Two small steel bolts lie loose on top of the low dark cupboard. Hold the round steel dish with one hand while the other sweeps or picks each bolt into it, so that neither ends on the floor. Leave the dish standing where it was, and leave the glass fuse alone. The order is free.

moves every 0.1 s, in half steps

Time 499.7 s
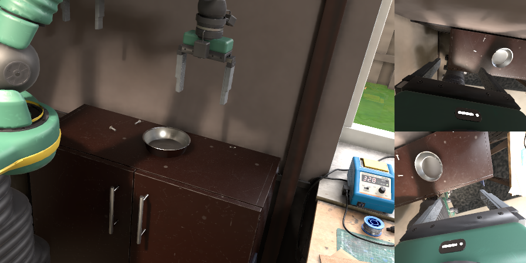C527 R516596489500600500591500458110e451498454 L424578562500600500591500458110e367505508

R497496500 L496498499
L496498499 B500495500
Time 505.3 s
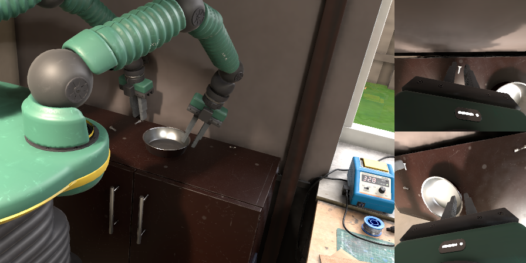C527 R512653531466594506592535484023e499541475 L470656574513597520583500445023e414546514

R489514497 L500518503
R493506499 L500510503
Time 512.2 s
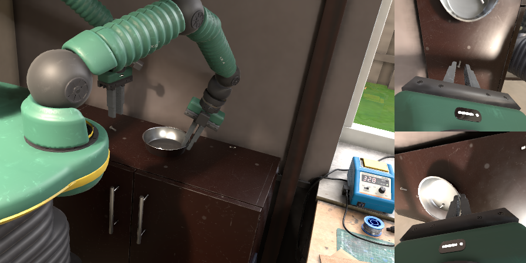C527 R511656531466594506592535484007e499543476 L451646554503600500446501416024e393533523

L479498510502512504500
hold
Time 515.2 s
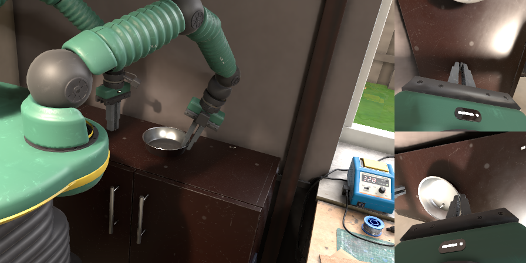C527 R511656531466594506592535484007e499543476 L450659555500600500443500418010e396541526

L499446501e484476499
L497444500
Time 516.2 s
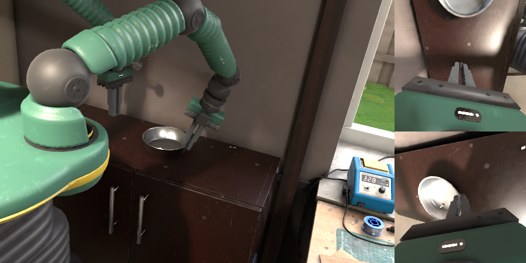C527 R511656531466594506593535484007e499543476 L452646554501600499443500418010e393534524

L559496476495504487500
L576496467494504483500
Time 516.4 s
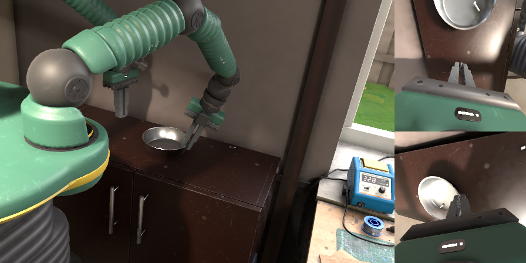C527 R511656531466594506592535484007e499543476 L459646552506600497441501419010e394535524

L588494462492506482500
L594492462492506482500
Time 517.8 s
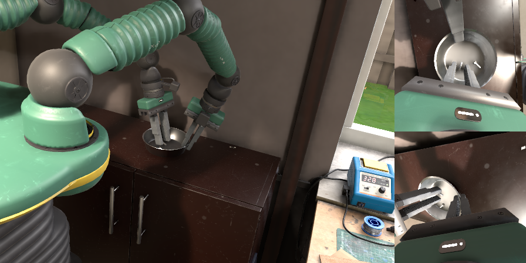C527 R511656531466594506593535484007e499543476 L493658538526596487437507423024e410557521

hold
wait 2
R496496499500500500525 L496478499
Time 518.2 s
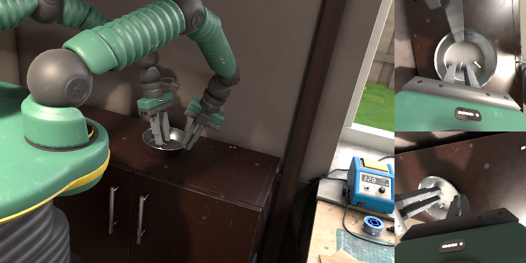C527 R511656531466594506593535484007e499543476 L493658538526596487437507423024e410557521

R499494499 L494458500
R503480497 L490434502
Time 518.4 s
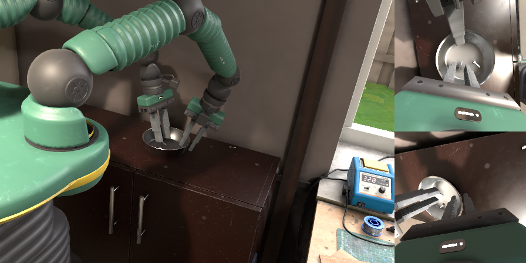C527 R511656531466594506592535484028e499543476 L493654539526596487437507423024e409554521

R510462496 L483420498
R517442494 L470412485
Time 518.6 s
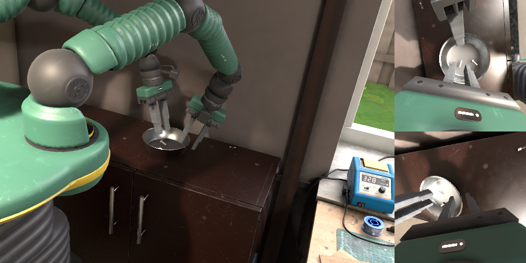C527 R512652530466594506592535484032e498541475 L492646539526596488437507423024e406548521

R521428490 L458418471e455426504
R521424473 L450432463
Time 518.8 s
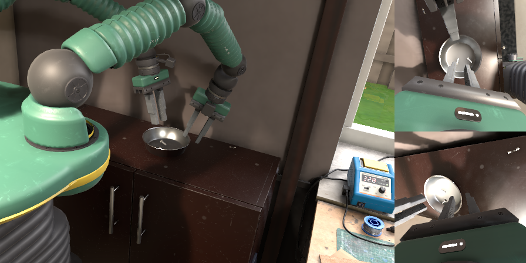C527 R515645530466594506592535484032e498537473 L488638536527596488437508423024e402539522

R517430453500500500526 L448444462500500500529
R514440442 L452456463
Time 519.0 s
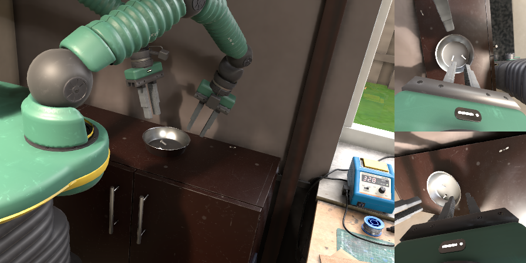C527 R517638525466594506593535484040e498531469 L482632532527596488437508423029e396531521

R510452440500500500540 L460462467499500501540
R506462448500500500530 L470470474497500500538
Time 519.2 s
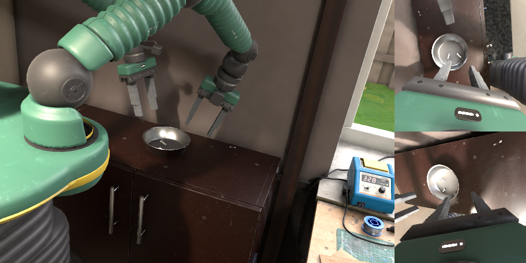C527 R518633519466594507593535484069e498525465 L478628529527596488437508423058e393526519

R506468456497500500540 L476476482499502501540
R503474465497500500527 L484486490499502501538
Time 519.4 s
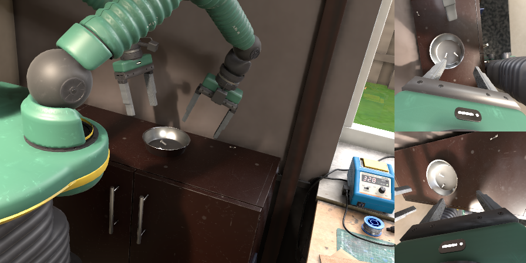C527 R519630514466594506593534484098e498522462 L476626527527596488437508423087e391523519

R502480472
R500488483
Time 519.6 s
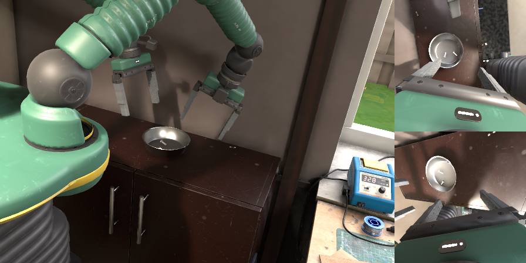C527 R520628511466594506593534484110e497520460 L475625526526596488437507423110e390523519

hold
hold
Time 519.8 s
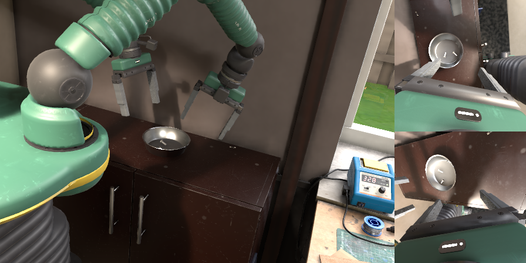C527 R520628511466594506593534484110e497519460 L475625526526596487437507423110e390523519

R497496500
hold
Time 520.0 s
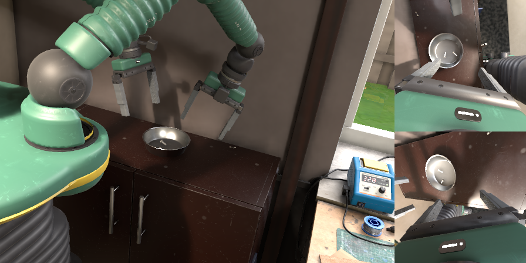C527 R520628511466594506592534484110e497519460 L475626526526596487437507423110e390523519

hold
hold
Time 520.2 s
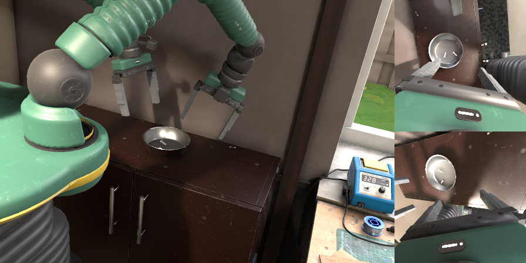C527 R520627511466594506592534484110e497519460 L475626526526596487437507423110e390523519

hold
hold
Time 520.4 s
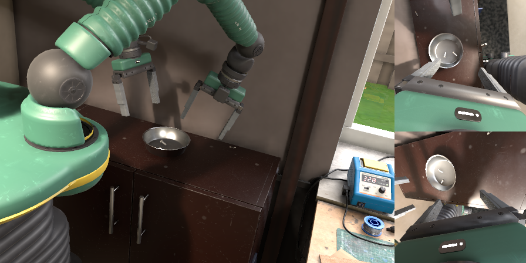C527 R520627511466594506592534484110e497519460 L475626526526596487437507423110e390523519

hold
hold
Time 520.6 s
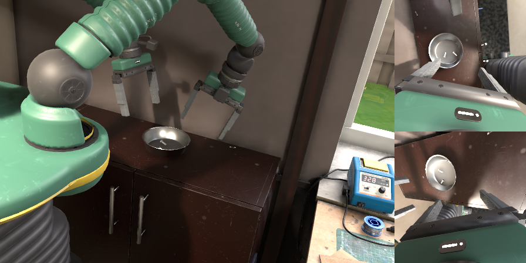C527 R520627511466594506592534484110e497519460 L475626526526596487437507423110e390523519

done
